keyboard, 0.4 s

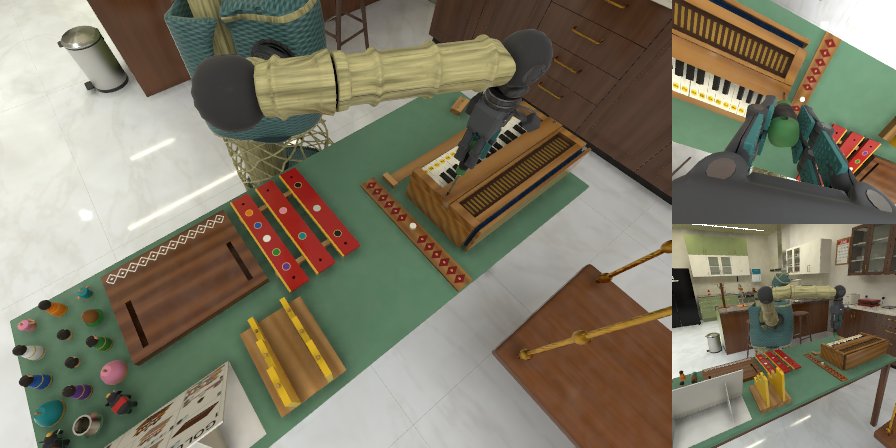R 305 573 507, -1 100 1, -74 0 -68, 30. Base. Camera 890, -1 87 49, 100 1 0

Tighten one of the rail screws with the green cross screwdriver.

> a4 s2 e48 x30
